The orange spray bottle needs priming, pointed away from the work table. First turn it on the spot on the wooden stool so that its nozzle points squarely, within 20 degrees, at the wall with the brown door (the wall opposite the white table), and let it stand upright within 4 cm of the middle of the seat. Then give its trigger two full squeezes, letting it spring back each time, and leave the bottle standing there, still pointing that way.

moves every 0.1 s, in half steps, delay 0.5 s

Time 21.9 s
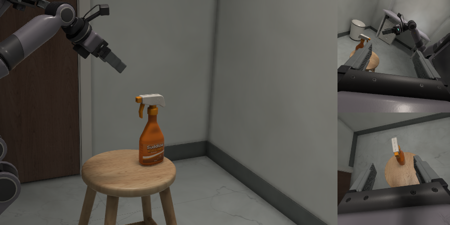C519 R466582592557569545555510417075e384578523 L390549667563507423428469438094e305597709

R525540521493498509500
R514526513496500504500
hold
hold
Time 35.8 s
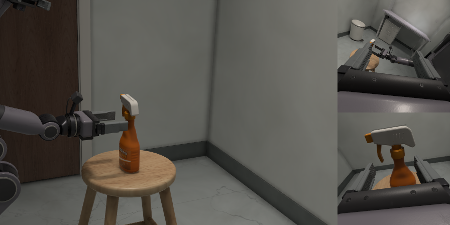C519 R468625599588503548548500412088e363594540 L390549667563507423428469438094e305597709

R500500500
R500500500500500500460
R500500500500500500460
R500500500500500500460
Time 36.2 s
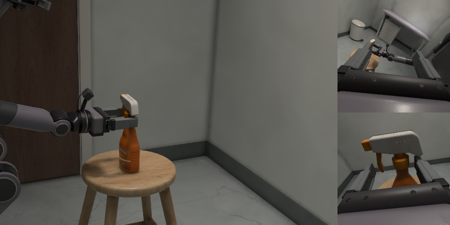C519 R475623603588503548548500412088e369594542 L390549667563507423428469438094e305597709

hold
hold
R500500500500500500472
hold
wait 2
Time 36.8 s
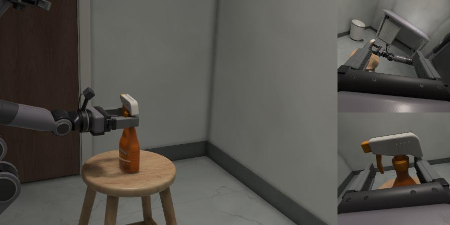C519 R475623603588503548548500412088e369594542 L390549667563507423428469438094e305597709

hold
R500498500500500502531
hold
R500498500502500500500
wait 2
